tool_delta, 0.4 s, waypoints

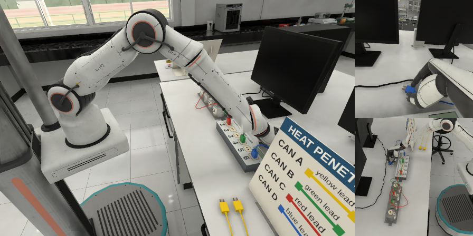R 382 570 612, 10 88 46, 98 0 -20, 7, tips 24 45 176, 23 85 178, 9 61 100, -14 57 89, -30 56 80. Camera 590, -2 56 83, 100 4 0

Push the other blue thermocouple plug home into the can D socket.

R504499495500500500493t499519495i503483495m500500493r500501493l500502496
